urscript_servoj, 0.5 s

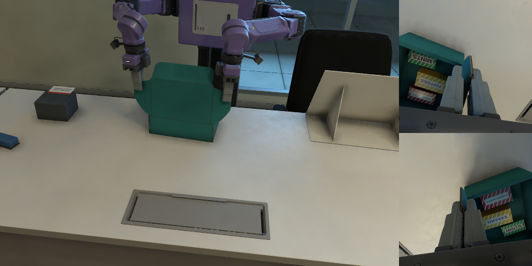R joints 98 19 88 49 -43 -117 -11, 648 -160 927, -3 4 -100, -99 15 3, 7. L joints 98 21 88 57 -45 -114 -3, 639 145 928, 1 -4 -100, 97 23 0, 13. Torso joints 650. Base. Camera 1714 274 1483, -82 -16 -55, -22 97 4
servoj([1.7074, 0.3287, 1.5336, 0.8599, -0.7459, -2.0462, -0.1955]) # right
rq_move(237) # right
servoj([1.7166, 0.3679, 1.5299, 0.9883, -0.7880, -1.9834, -0.0592]) # left
rq_move(220) # left
set_torso([0.650])
set_base([0.000, 0.000, 0.0000])

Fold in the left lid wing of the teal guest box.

servoj([1.7062, 0.3268, 1.5330, 0.8564, -0.7449, -2.0468, -0.1950]) # right
servoj([1.7145, 0.3652, 1.5274, 0.9852, -0.7899, -1.9786, -0.0626]) # left
rq_move(221) # left
set_base([0.000, 0.000, -0.0002])
